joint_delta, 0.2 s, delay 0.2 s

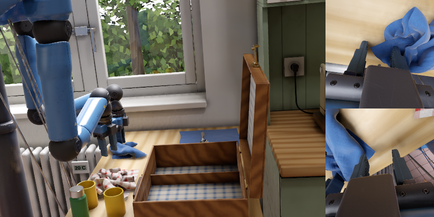R joints -49 -13 122 0 -106 111, 266 -4 47, 4 4 -100, -88 -47 -5, 46. L joints -18 -9 114 0 -105 -15, 361 123 17, 0 -1 -100, -54 -84 0, 46. Torso joints 715. Base. Camera -185 -1514 659, 41 87 -28, 89 -45 -10

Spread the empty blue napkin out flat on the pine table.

R499502495504497578500 L486497501500502514500 B500500500
